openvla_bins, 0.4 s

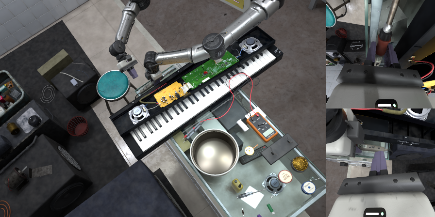R -155 -179 1641, 53 83 17, -72 55 -43, 0. L -43 -156 1690, 10 53 84, 56 67 -49, 24. Base. Camera 1476, -16 -40 -90

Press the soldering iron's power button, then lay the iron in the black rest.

130 132 128 128 128 128 0 128 128 128 128 128 128 1 128 128 128
